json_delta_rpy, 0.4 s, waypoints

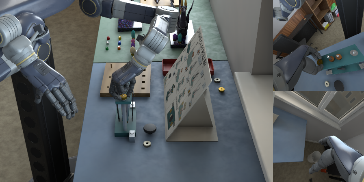R 362 -471 386, 0 0 -100, 100 0 0, 96, tips 15 -12 123, 21 106 124, 4 106 125, -13 107 122, -28 104 102. L 362 -95 181, 0 0 -100, 77 63 0, 18, tips 16 -30 124, 24 -63 125, 6 -64 125, -10 -42 57, -22 -41 51. Base. Camera 1014 -1256 1100, -38 73 -56, 90 44 -3

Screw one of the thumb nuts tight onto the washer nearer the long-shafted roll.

{"right": {"position": {"x": -0.1, "y": -0.1, "z": 0.3}, "rotation": {"roll": 0.1, "pitch": 0.0, "yaw": 0.0}}, "left": {"position": {"x": 0.7, "y": -2.7, "z": 0.7}, "rotation": {"roll": -0.3, "pitch": 0.2, "yaw": -35.6}, "grip": 0.24, "thumb": {"thumb_x": 0.1, "thumb_y": 3.4, "thumb_z": 0.2}, "index": {"index_x": 0.0, "index_y": -2.9, "index_z": 0.3}, "middle": {"middle_x": 0.0, "middle_y": -2.9, "middle_z": 0.6}, "ring": {"ring_x": -0.2, "ring_y": 0.6, "ring_z": 0.4}, "little": {"little_x": 0.3, "little_y": 0.0, "little_z": -0.1}}, "base": {"forward": 0.0, "left": -0.1, "turn_left": 0.0}}
